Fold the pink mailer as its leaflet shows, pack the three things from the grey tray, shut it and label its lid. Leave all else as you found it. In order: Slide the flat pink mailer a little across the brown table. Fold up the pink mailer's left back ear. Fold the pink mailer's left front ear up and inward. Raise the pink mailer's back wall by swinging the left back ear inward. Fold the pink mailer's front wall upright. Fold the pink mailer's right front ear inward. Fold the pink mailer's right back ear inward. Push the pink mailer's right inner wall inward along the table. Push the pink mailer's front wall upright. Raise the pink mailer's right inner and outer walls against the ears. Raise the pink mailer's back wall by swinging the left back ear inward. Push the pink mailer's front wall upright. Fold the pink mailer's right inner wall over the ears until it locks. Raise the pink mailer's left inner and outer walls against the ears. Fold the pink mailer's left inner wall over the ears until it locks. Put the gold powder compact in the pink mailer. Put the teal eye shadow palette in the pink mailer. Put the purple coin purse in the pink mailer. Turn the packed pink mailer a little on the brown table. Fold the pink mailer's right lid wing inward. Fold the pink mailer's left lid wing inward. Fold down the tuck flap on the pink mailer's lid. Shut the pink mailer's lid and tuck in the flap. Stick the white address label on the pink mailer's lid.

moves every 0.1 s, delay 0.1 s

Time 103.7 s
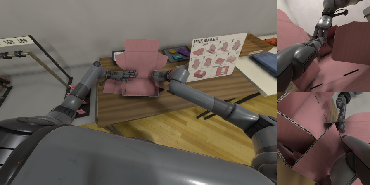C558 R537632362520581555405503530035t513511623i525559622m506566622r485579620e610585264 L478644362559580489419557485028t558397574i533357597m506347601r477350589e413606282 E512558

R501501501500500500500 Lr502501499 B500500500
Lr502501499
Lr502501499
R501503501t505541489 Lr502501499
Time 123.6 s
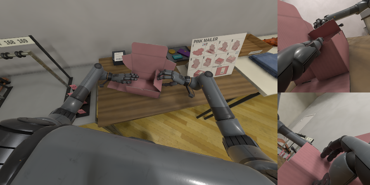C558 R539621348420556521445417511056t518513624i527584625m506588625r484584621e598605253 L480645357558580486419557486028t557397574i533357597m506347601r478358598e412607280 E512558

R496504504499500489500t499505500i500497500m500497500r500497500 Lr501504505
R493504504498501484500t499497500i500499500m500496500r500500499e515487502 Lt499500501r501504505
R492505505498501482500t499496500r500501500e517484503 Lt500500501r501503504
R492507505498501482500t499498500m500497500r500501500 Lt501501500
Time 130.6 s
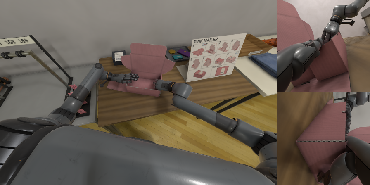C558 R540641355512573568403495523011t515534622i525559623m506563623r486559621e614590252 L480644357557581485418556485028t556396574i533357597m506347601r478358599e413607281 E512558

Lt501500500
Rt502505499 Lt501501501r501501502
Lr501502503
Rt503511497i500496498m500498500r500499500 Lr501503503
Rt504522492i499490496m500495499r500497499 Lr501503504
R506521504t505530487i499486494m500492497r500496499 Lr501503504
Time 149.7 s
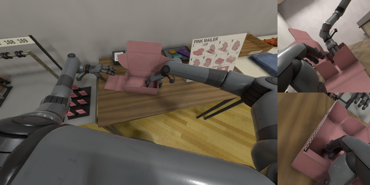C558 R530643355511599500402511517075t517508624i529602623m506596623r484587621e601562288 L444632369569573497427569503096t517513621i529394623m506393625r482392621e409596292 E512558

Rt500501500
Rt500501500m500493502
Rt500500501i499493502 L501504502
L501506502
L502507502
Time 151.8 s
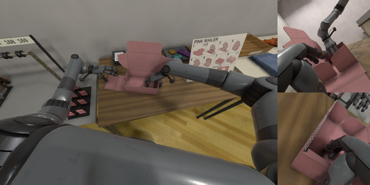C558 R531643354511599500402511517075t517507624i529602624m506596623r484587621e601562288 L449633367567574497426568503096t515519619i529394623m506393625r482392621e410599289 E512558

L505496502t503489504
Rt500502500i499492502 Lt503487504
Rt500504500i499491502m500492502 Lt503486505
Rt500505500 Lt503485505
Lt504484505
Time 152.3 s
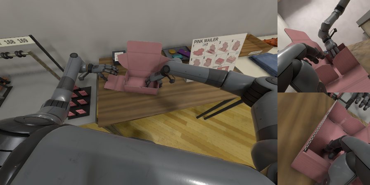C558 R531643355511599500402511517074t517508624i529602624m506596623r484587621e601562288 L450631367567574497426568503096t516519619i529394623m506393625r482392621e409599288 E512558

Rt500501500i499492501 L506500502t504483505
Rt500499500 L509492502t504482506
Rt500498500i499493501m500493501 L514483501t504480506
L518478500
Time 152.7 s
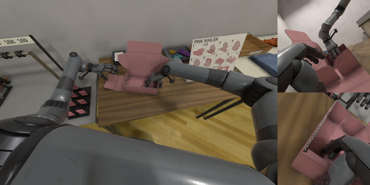C558 R531643354511599500402511517074t517508623i529602623m506595623r484587621e601562288 L451628367567574497426567503096t516519619i529394623m506393625r482392621e409599288 E512558

Rt500499501m500494502 L521479500t504479506
L526486500t504479506
Ri499494502 L525492500
Rt500503500i499493502m500493502 L503495502t503480505
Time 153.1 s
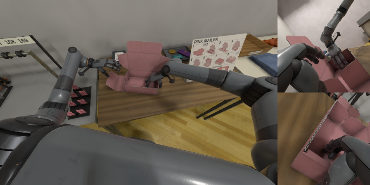C558 R531643355511599500402511517078t517505624i529602623m506596623r484587621e601563288 L457618367566575498425566504096t517516621i529394623m506393625r482392621e408599286 E512558

R508522497t500507500i499490502m500492502 L477499505
L463512508t501497501
L463527507t498511498
R509521497 L474537506t498514497
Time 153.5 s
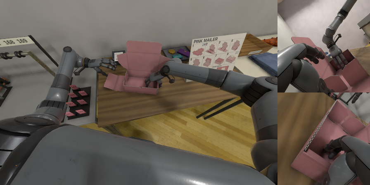C558 R530643355511599500402511517074t516509624i529602623m506596623r484587621e601562288 L447620368568573497427568503090t519500625i529394623m506393625r482392621e406598287 E512558

L485538505499501500500t498511497
L495525504
R508521497t501501500i499491502 L499509504
R508521497497500491500t501500500i499492502
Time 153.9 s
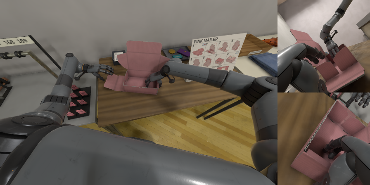C558 R530643354511599500402511517073t516509624i529602623m506596623r484587621e601562288 L441632368569572496428569503096t517512622i529394623m506393625r482392621e409596292 E512558

Rt500499500m500493502
Rt500498500i499493502 L503502502
R509521497 L515503501500501500500e499503495
Rt500499500i499493501 L526504499
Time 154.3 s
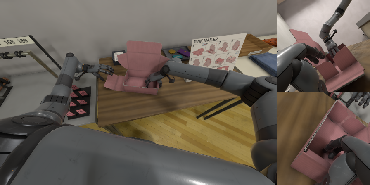C558 R530643355511599500402511517075t517507624i529602624m506596623r484587621e601562288 L442632368569573496427569503096t517513622i529394623m506393625r482392621e409596292 E512558

Rt500501500 L531504498
Rt500503500i499492501 L532505497500500500500
L532504498
Rt500501500 L530504499
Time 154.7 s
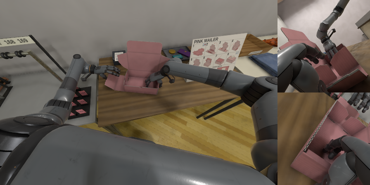C558 R531642355512599500402511517075t517507623i529602623m506595623r484587621e601562288 L455633366568573496427569505096t517514621i529394623m506393625r482392621e411600289 E512558

Ri499493502 L526504499
Rt500499500 L522503499t500498501
L515495501
L511488502
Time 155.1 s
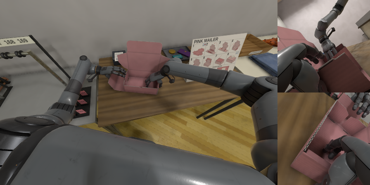C558 R531642355512599500402511517076t517506623i529602623m506596623r484587621e601562288 L464632365568573496427569504096t517515621i529394623m506393625r482392621e413603286 E512558

Ri499494501 L509484502500500498500t500495502
L510482502500500496500t500493502
L511479502499500493500t500491503
L511479501499500490500t500492503i500502501m500503500r500503500
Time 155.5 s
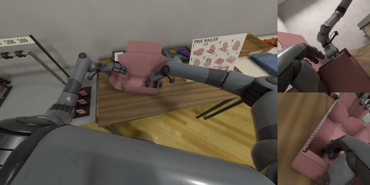C558 R531642355512599500402512517076t517506623i529602623m506595623r484587621e601562288 L467625365570571496429570505096t517519619i529394623m506393625r482392621e413604285 E512558

L510485501499500489500t500491504
L509492502499500490500t500492503i500504502r500503500
L508495502499500491500t500493502i500505501m500500501r501506500
L508496502499500492500t500490503i499507502m500501501r501507500
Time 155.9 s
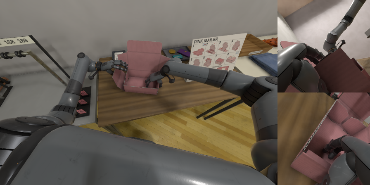C558 R530642355512599500402512517076t517506623i529602623m506595623r484587621e601562288 L471618364579561496439579504096t517512622i529396624m506395624r482396621e415605284 E512558

Rm500494502 L510498502499500492500m500501500
L513500501499500491500t500492502i500502500m500503500r500504500
L515501501499500491500i500499499
L514502501499500492500e508503500
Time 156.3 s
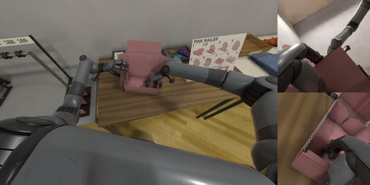C558 R530642355512599500402512517076t517506623i529602623m506595623r484587621e601562288 L475616364586551495449586503086t517504624i528407627m506397625r483403621e418607284 E512558

L509502502i500497499e504501501
Lt500498501e501501501
hold
hold
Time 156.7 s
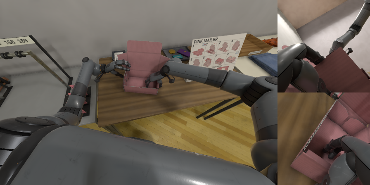C558 R530643355512599500402512517076t517506623i529602623m506596623r484587621e601562288 L477615363589546495454589503084t517503625i528407627m506398625r483404621e420609284 E512558

L501501503499503496500
L500500504499504493500
L498500505499504490500
L496501505499502489500t500497501
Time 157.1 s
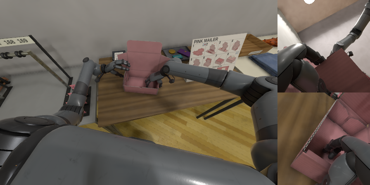C558 R530643355512599500402512517076t517506623i529602623m506595623r484587621e601562288 L477615363591540491460592504084t517504624i528408627m506398625r483404621e421608286 E512558

L496503504498501489500m500501500
L497505503498500491500t500496501i500497499
L498505503499500494500t500495501i500498499
L499506503499500497500t500494501i500498499m500501500
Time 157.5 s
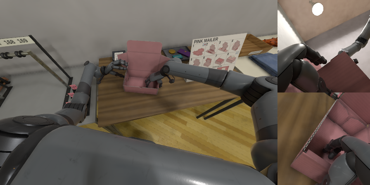C558 R530643355512599500402512517076t517506623i529602623m506595623r484587621e601562288 L475615364596526489474596503081t517501625i528409628m506399625r483404621e425608289 E512558

L500506503t500494501i500498499m500501500
L501507503500500501500t500495501i500498499m500502500
L502506503500500502500t500495501i500498499
L502505503500500503500t500495500i500498498m500502500
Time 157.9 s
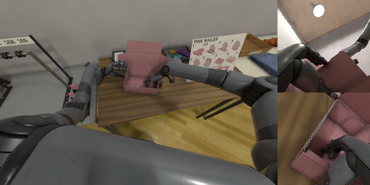C558 R530643355512599500402512517076t517506623i529602623m506595623r484587621e601562288 L474617364596525489475597503073t517495626i527412628m506400625r483404621e426607290 E512558

L502505502500500504500t500501500i501495498m500500499r500501500
L502504502500500505500t500507499i501493498m500498500
L504504502501500509500t500506499i501496499m500499500r500502500
L506504503502500515500t500502499i500499499
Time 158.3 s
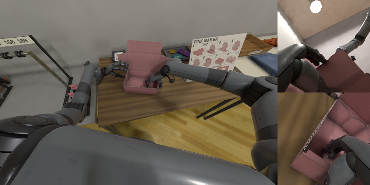C558 R530643355512599500402512517076t517506623i529602623m506595623r484587621e601562288 L475618364594532490468595504077t517497626i528407626m506400625r483404621e425607289 E512558

L507504502503500518500t500498500i500502500m500502500
L507504502503500518500t500497500
L505503502502500511500t500496500i500503500m500502500r500501500
Li500503500m500502500
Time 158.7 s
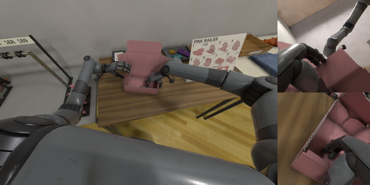C558 R530643355512599500402512517076t517506623i529602623m506596623r484587621e601562288 L477620364584554492446584508075t517496626i528407626m506401625r483406621e420607287 E512558

Lt500496500i500504500m500502500
Lt500499500i500502500r500502500
L502503503500500502500t500503499i500500499
L504503502502500508500r500502500
L507504502504500515500t500502499i500501500m500501500r500502500e488495498
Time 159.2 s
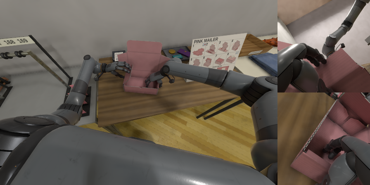C558 R530643355512599500402512517076t517506623i529602623m506595623r484587621e601562288 L477620364583556492445583508071t517493625i528409625m506403625r483407621e420607287 E512558

L508505501504499518500t500498500i500503501m500502500r500503500
L508506501505499519500t500495500i500504500m500503500
L508506502505499519500t500494500i500505500m500503500
L508507502505499519500t500494500i500505500m500503500r500501500
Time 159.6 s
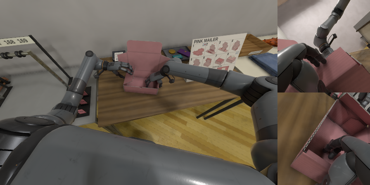C558 R530642355512599500402512517076t517506623i529602623m506595623r484587621e601562288 L479622363567574497427567512070t517494625i528410625m506405625r484410621e415605286 E512558

L507508502504499518500t500493500i500507500m500504500r500503500
L506508503504498518500t500492499i499508500m500505500r500504500
L505508503505498518500t500496499i500507500r500504500
L506508503505498519500t500500499i500504500m500503500r500505500
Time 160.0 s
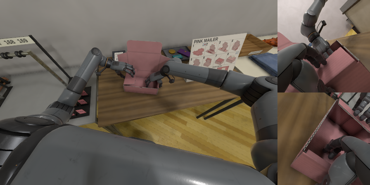C558 R530642355512599500402512517076t517506623i529602623m506595623r484587621e601562288 L481624364544590504411543514059t517487625i527414625m506409625r484413621e411602287 E512558

L506507503504498519500t500499499i500505499m500505499r501507500
L505507503504498518500t500498500i500505500
L504507503505498518500t500495500i500506500m500505500r500505500
L504508503505497518500t500494499i499506499m500504500r500504500
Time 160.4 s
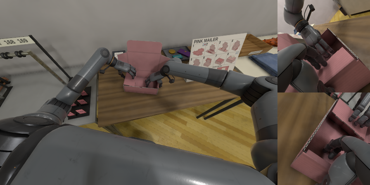C558 R530642355512599500402512517076t517506623i529602623m506595623r484587621e601562288 L482627364518598511402517513053t517486623i527419625m506414624r484420621e409598289 E512558

L504509503506497518500t500492499i499507499m500504500r500504500
L503509504507497518500t500491499i499507499m500505500r500504500
L502510504507497518500t500490499i499507500
L502510504507497516500t500489499i499507500m500505500r500503500
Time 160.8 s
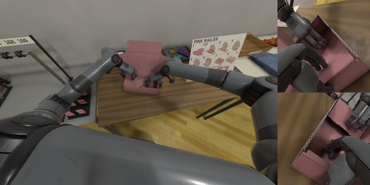C558 R530642355512599500402512517076t517506623i529602623m506595623r484587621e601562288 L482629364491597520401489509044t517482623i526425624m506419624r485424621e409596293 E512558

L502511504508497515500t501488498i499507499m500505499r500503500
L501511505509497512500t501487498i500507499m500505500r500504500
L500511505509498508500t501485497i500506499m500505499r500504500
L500510505510499503500t501485497i500506499m500504500r500504500
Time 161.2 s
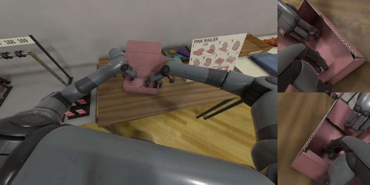C558 R531642355512599500402512517076t517506623i529602623m506595623r484587621e601562288 L481632366469590531406467501032t517477623i526431624m506425624r485428621e410595295 E512558

L499510505512501497500t501485496i500506499m500504499r500503500
L498512506513504491500t501484497i499508499m500503500r500503500
L497512507512506488500t501483496m500503500
L497511507511506486500t501482496i499508499m500503500r500502500
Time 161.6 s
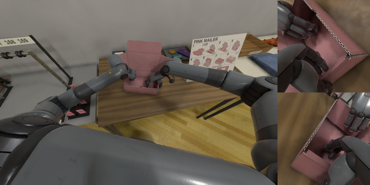C558 R531643355512599500402512517076t517506623i529602623m506596623r484587621e601562289 L480634367472584546404471496025t517473622i525434623m506430623r486432621e406597289 E512558

L497511508510507486500t501481495i499509498m500504500r500503500
L498511508510507485500t502481494i499510497m500504499r500503500
L498512509509507485500t503480494i499510497m500504499r500503500
R508522497 L498512510509507486500t503479493i499511497m500503499r500502500
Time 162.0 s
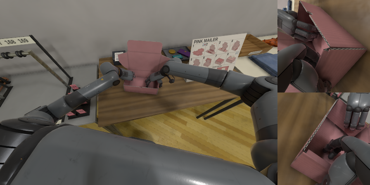C558 R531643355512599500402512518076t517506623i529602623m506595623r484587621e601562289 L480635369495579561400491503018t516470622i525437623m506434623r486435621e399597278 E512558

L498512510507506489500t504479493i499511497m500503499r500502500
R507522497 L498511508504504492500t505480493i499513496
Lt506480493m500502500
L500509507500500499500t506479493i499514496m500503500r500501500
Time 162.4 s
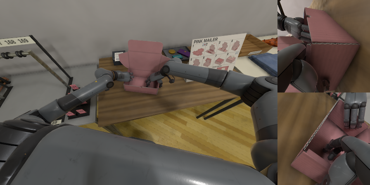C558 R531643355512599500402512518075t517506623i529602623m506592623r484587621e601562289 L480636370513571569401507511012t514466621i525438623m506437622r486438621e395595274 E512558

L500508507i499515495m500503499
L500508508t507478492m500504499
L500508508
L499508508t507477491i499516494m500504498r500501500
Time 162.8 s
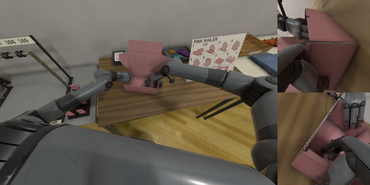C558 R531643355512599500402512518075t517506623i529602623m506592623r484587621e601562289 L479636370514570570401508512010t514464621i525438623m506438622r486438621e394594273 E512558

hold
L499508508i499517494m500505498r500505498
hold
Lt508477491m500505498
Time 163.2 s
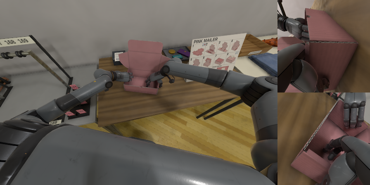C558 R531643355512599500402512518075t517506623i529603623m506592623r484587621e601562289 L479636370514570570401508512009t514463621i525438623m506438622r486438621e394594273 E512558

hold
hold
L500511508
L500514509500501501500
L501517510499501502500t506476489i499516494m500503499r500503499
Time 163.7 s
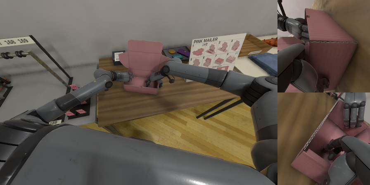C558 R531643355512599500402512518075t517506623i529603623m506592623r484587621e601562289 L479636370514570570401508512008t515463621i525439623m506438622r486439620e394594273 E512558

L501520511499501502500
R507523497 L501521510499501502500
L502522509
L501522508
